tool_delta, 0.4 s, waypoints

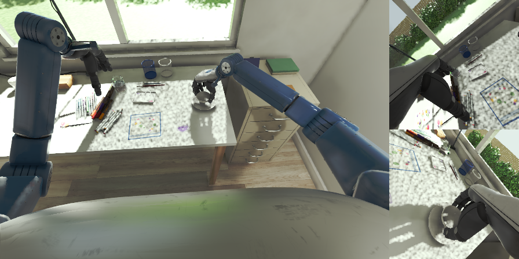R 53 668 721, 0 100 0, -76 -1 65, 74, tips 22 19 177, 30 115 178, 6 114 178, -17 109 173, -39 112 155. L -393 457 600, 0 100 0, 7 0 -100, 136, tips 21 15 175, 30 -148 177, 6 -149 178, -18 -150 173, -40 -147 146. Camera 726, 0 81 59, 100 0 0

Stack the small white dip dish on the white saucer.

R500497519500500500485t500509499i499494500m500495499r500500500l500500500 L500500500500500500500
